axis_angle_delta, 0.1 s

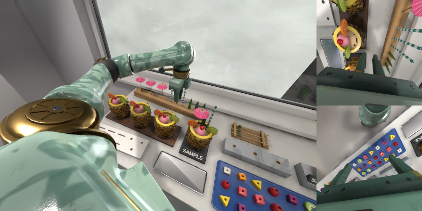R 375 -165 251, 0 1 -100, 0 100 1, 110. L 469 368 196, 1 -1 -100, 96 28 1, 20. Base. Head 52 42. Camera 108 66 569, 46 58 -68, 78 -62 0

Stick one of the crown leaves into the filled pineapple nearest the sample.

right position: 0.0 0.0 0.0
left position: 1.0 0.0 0.4; rotation: -0.01 0.05 1.00 0.5
base: 0.0 0.0 0.0
head: -0.1 0.0
